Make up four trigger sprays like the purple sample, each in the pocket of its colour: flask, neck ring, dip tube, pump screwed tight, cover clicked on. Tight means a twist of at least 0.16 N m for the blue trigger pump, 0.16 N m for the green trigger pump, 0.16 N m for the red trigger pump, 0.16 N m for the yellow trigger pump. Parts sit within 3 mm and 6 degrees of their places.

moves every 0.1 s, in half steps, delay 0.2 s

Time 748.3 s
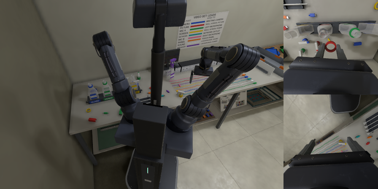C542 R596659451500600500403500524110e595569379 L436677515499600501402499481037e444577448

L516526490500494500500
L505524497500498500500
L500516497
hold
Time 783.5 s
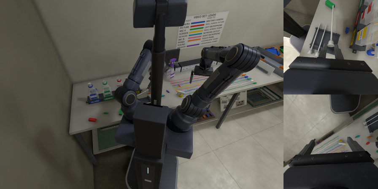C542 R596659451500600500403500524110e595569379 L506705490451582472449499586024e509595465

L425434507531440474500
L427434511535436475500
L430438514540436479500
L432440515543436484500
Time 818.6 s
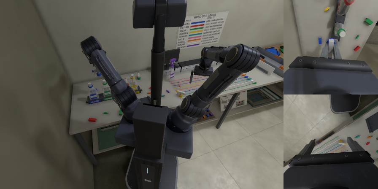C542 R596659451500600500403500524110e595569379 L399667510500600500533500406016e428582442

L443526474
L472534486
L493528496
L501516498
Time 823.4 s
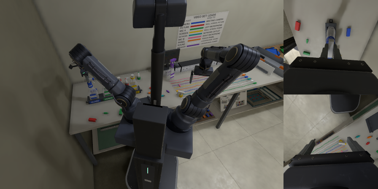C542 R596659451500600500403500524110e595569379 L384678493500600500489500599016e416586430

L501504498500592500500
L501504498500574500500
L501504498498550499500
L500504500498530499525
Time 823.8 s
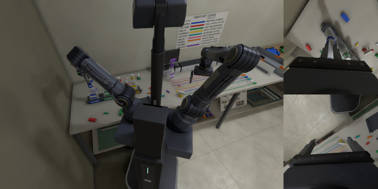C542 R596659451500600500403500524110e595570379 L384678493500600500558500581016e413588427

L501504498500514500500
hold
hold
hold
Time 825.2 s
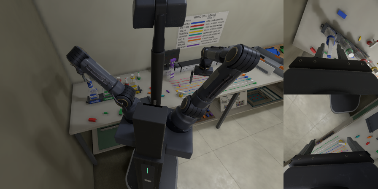C542 R596659451500600500403500524110e595570379 L384674493501600500567500575041e413588426

L500494500500394500500e512490505
L500500500500384500500
L501502498500380500500
L503500500500380500500
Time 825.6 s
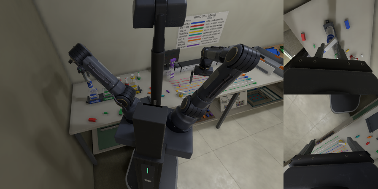C542 R596659451500600500403500524110e595569379 L384671493501600500504500600041e417585427

L500500500500382500500
L498502499500382500500
L498502499500382500500e509496505
L501500498500382500500
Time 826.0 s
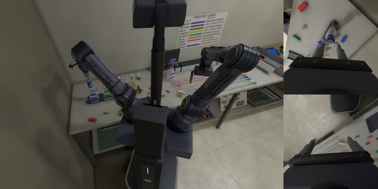C542 R596659451500600500403500524110e595569379 L384671493500600501425500566041e420583430

L501500498500380500500
L501502498500378500500
L501502498500382500500
L500502500500380500500
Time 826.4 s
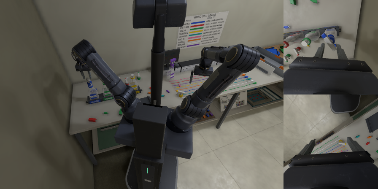C542 R596659451500600500403500524110e595570379 L384671493500600501401500484041e422582431

L500502500500380500500e503498505
L500502497500380500500
L500502497500380500500
L501500498500382500500
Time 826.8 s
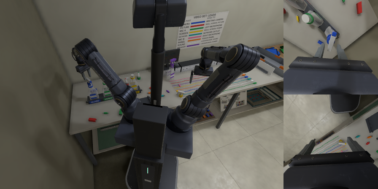C542 R596659451500600500403500524110e595569379 L384671493499600500451500413041e424581433

L500500500500378500500
L500502500500382500500
L501502498500378500500
L501502498502378501500e504498501
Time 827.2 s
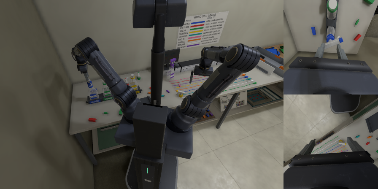C542 R596659451500600500403500524110e595569379 L384671493500600499536499407041e425580435

L501500498502378501500
L500500497500380500500
L500502500500386500500
L500510500500402500500
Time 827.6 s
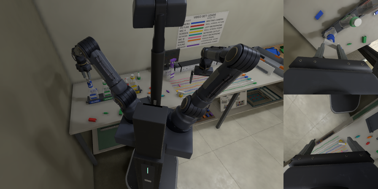C542 R596659451500600500403500524110e595569379 L384671492500600500595500470041e427580436

L501520498500426500500
L501528498500452500500
L501532498500472500500
L501526498500488500500
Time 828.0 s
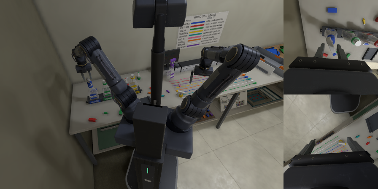C542 R596659451500600500403500524110e595569379 L384674492501600500594500534041e428580438

L501518498500496500467
hold
hold
hold
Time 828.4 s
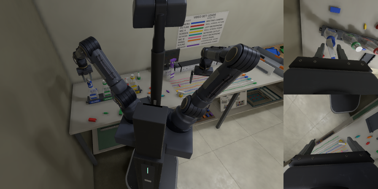C542 R596659451500600500403500524110e595569379 L384678492501600500591499543041e427581440

hold
hold
hold
hold
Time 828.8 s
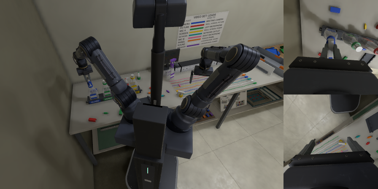C542 R596659451500600500403500524110e595569379 L384678492501600500591500542016e427581440

L500502500500524500500
L500502500500550500500
L500502497500578500500e491502489
L500502497500600500500
L500502497500608500500
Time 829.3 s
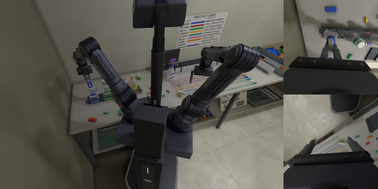C542 R596659451500600500403500524110e595569379 L384678493501600499598500518016e427581440

L500502500500612500500
L500502500500612500500
L500502500500614500500
L501502498500612500500e488504487
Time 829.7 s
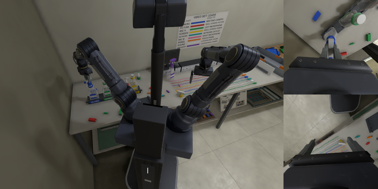C542 R596659451500600500403500524110e595569379 L384678492500600499582500442016e425582438

L501502498500612500500
L501502498500610500500
L500502500498612499500
L500502500498610499500
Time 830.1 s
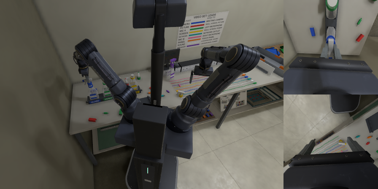C542 R596659451500600500403500524110e595569379 L384679492499600500513500401016e423583436

L501502498498612499500
L503502497500610500500e486506485
L501502498498612499500
L500502497498614499500
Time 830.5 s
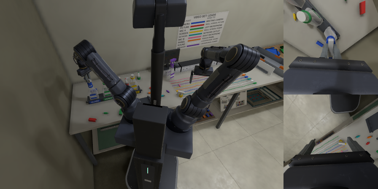C542 R596659451500600500403500524110e595569379 L384679493499600500436500423016e421583434

L501502498498610499500
L501502498500612500500
L501502498500612500500
L501502498498614499500e484510488
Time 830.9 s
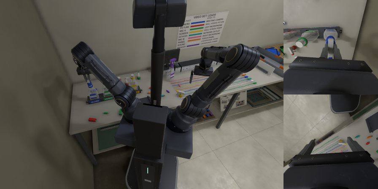C542 R596659451500600500403500524110e595570379 L384679493500600501400500494016e418584432

L501502498497614500500
L500502497500610500500
L500502497500608500500
L500502497500594500500
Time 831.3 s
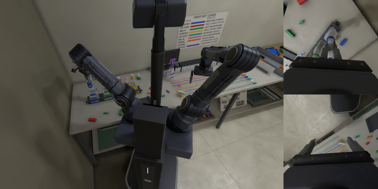C542 R596659451500600500403500524110e595569379 L384679493500600501429500570016e416586430

L501502498499574502500e487510491
L501502498499550502500
L501502498500530500520
L501502498500514500500
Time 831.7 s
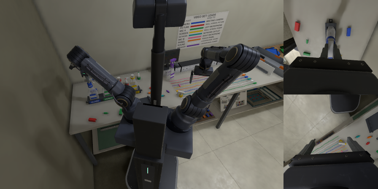C542 R596659451500600500403500524110e595569379 L384679493500600501484499599016e413588428

hold
hold
L500498500
L500486500500492500500
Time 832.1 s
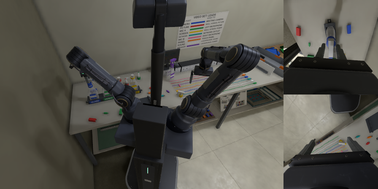C542 R596659451500600500403500524110e595569379 L384679493500600501494499600036e412588427

L500472500500482500500
L500468497500462500500
L501472498500442500500
L501484498500416500500
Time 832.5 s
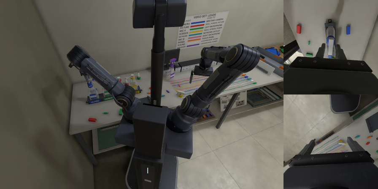C542 R596659451500600500403500524110e595569379 L384675493500600501484500599036e414587427

L500494500500396500500
L498500499500390500500
L500500500500388500500e509494505
L501500498500388500500
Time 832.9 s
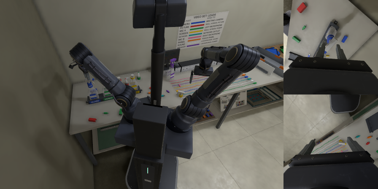C542 R596659451500600500403500524110e595569379 L384672493500600500427500568036e418584428

L501502498500386500500
L500502500500388500500
L501502498500388500500
L500500497500388500500
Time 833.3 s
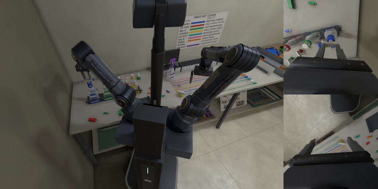C542 R596659451500600500403500524110e595569379 L384672493500600500400500492036e420583430

L501500498500388500500
L500500500502388501500e505498504
L500504500502392501500
L500510497500406500500
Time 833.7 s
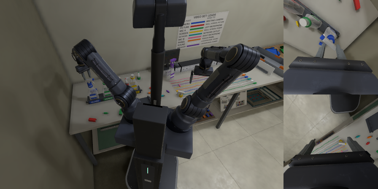C542 R596659451500600500403500524110e595569379 L384672493500600500439499421036e422582432

L501518498500428500500
L501528498500452500500
L501532498500472500500
L500526500500488500500
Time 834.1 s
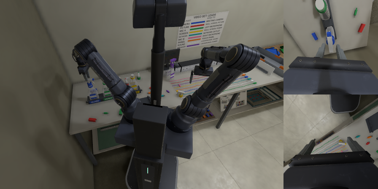C542 R596659451500600500403500524110e595569379 L384674492499600499498499400036e423582434

L500518500500496500472
hold
hold
L501502498
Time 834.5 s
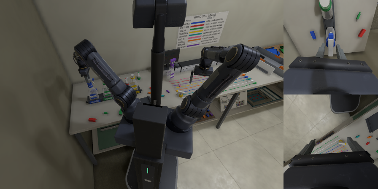C542 R596659451500600500403500524110e595569379 L384679493500600499507499400036e422583435

L501502498
hold
hold
hold
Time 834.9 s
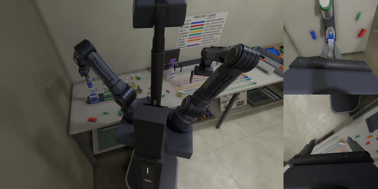C542 R596659451500600500403500524110e595569379 L384679493499600499507499400016e422583435

L501500498500524500500
L501500498500552500500
L500502500500580500500
L498502499501600498500e488506487
L500502500501612498500
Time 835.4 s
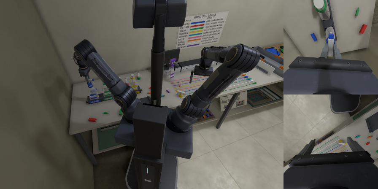C542 R596659451500600500403500524110e595569379 L384679493499600499488499401016e421583435

L501502498500612500500
L503502500500612500500
L501502498500614500500e485506487
L501502498500614500500
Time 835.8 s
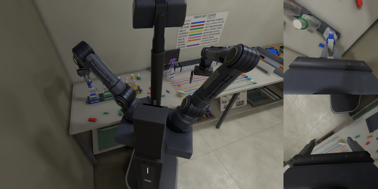C542 R596659451500600500403500524110e595570379 L384679493499600500422499438016e419584433

L501502498500612500500
L501502498498612499500
L501502498498614499500
L501502498498616499500e482514487
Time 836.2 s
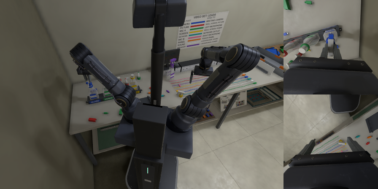C542 R596659451500600500403500524110e595569379 L384679493499600501401499517016e416585430

L501502498498612499500
L501502498498594499500
L501502498498578499500
L501502498498562499500
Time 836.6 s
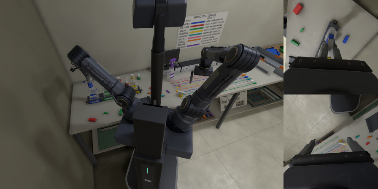C542 R596659451500600500403500524110e595569379 L384679493500600501447499585016e413588428

L501500498498544499500
L501500498500526500500
L501500498
hold
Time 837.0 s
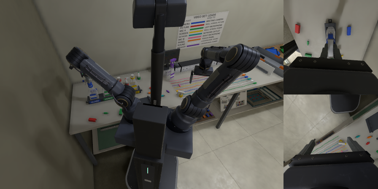C542 R596659451500600500403500524110e595569379 L384680493501600500487500599017e412589427

hold
hold
hold
L503500500
hold
hold
L501500498500508500513
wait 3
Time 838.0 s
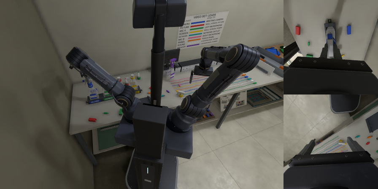C542 R596659451500600500403500524110e595569379 L384680493500600501490499600017e412589427

hold
hold
hold
hold
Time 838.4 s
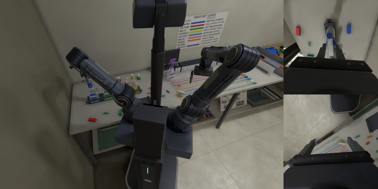C542 R596659451500600500403500524110e595569379 L384679493500600501493499600030e412589427

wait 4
L501484498
L503464500500500500506
L515454510500494500500e514486496
L533458523500486500500
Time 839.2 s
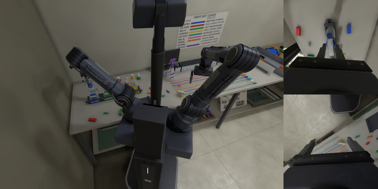C542 R596659451500600500403500524110e595569379 L384678493500600501494500600030e412589426

L560486544500476500500
L584516562500466500500
L594538568500454500500
L591546566500442500500
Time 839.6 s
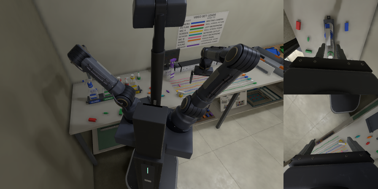C542 R596659451500600500403500524110e595569379 L391671498500600501484499599036e415586428

L585548560500432500500
L579546558500426500500
L578542557500422500500e507526562
L576542555502420501500e512526563
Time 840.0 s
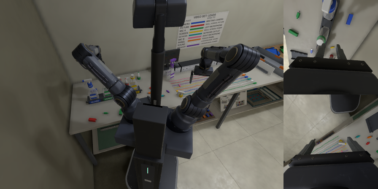C542 R596659451500600500403500524110e595569379 L410680512500600500445500584036e416590440

L576544555502418501500e520528565
L576544555501422498500
L581546559501426498500
L587550562500430500500
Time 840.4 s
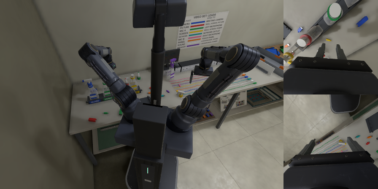C542 R596659451500600500403500524110e595569379 L427689524499600500408499540036e419596455

L587560562502440501500
L581568559502452501500
L563574546501466498500
L542574528501478498500
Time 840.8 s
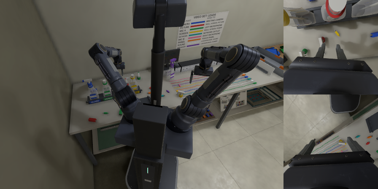C542 R596659451500600500403500524110e595570379 L445700537499600500400499490036e428604471

L516556512
L507536504502496501500
L498518499
hold
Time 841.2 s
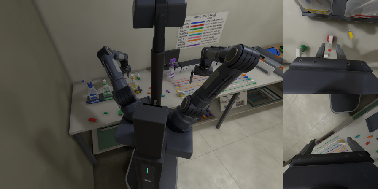C542 R596659451500600500403500524110e595570379 L455714545500600499404500473036e434615481

hold
hold
hold
hold
L500516497501500498500e490512502
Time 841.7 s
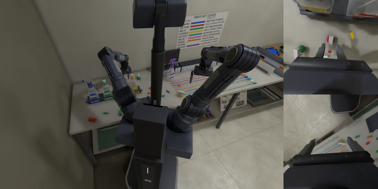C542 R596659451500600500403500524110e595570379 L455716545499600500404499472036e435616482

L500530497
L500544497500500497500
L501544498501500498485
L500536497500500500500
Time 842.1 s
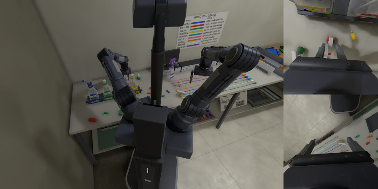C542 R596659451500600500403500524110e595569379 L455720544500600500404500472036e433618483

L498520499
L500510500
hold
hold
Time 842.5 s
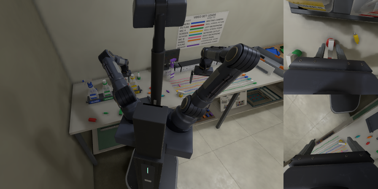C542 R596659451500600500403500524110e595569379 L455727544500600500404500472032e434622485

L500500497500500500487
hold
hold
hold
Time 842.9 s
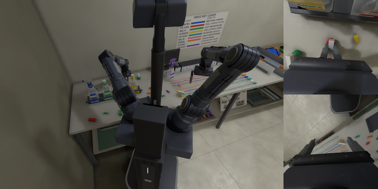C542 R596659451500600500403500524110e595569379 L455727544500600500404500472016e434622485

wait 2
L500482500
L500458497500498500500
L495426488500484500500
L487404475500466500500
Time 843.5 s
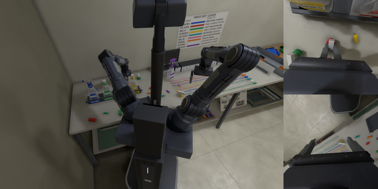C542 R596659451500600500403500524110e595569379 L455724544500600500404500472016e434622484

L482396466500446500500e490418447
L481406460500430500500
L480416462500420500500
L480422465500414500500
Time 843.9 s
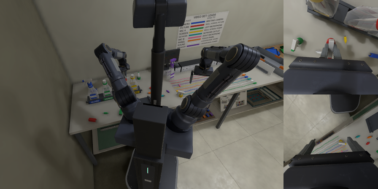C542 R596659451500600500403500524110e595569379 L452704539500600501417501444016e433607476

L482428466498414499500
L482428466498414499500
L482424466500418500500
L480420462500420500500e507454440
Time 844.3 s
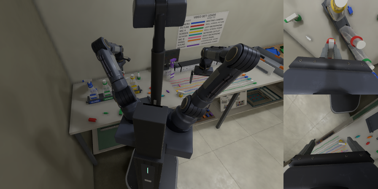C542 R596659451500600500403500524110e595569379 L448687532500600501466501406016e434592465

L480420459500434500500
L477428459500450500500
L480454465500466500500
L487492473500482500500
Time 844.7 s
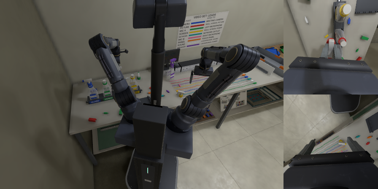C542 R596659451500600500403500524110e595570379 L443670524500600501520501402016e436583453

L492516485500490500500
L497522495500496500500
L498518499
hold
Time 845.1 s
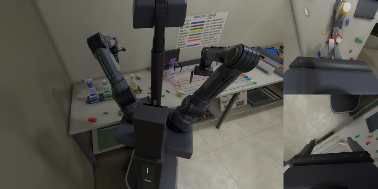C542 R596659451500600500403500524110e595570379 L441668519500600501533501406016e437579446

L501502498
hold
hold
L500502500
hold
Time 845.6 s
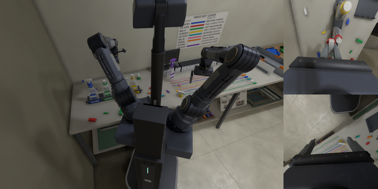C542 R596659451500600500403500524110e595570379 L441670519500600501532501405016e437579447

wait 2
L506506478500498500500
L513510461
L515514455500498500500
L514518462
